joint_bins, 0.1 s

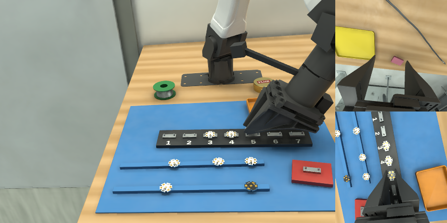R joints 32 21 112 65 115 -52, 322 -258 854, -1 -50 -87, -100 4 0, 19. L joints 1 23 75 80 89 -4, 398 297 948, 3 -1 -100, 8 100 -1, 75. Camera 885 -318 1240, -84 -13 -52, -9 99 -11

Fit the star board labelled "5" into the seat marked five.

128 128 128 126 128 128 31 128 128 128 128 128 128 255
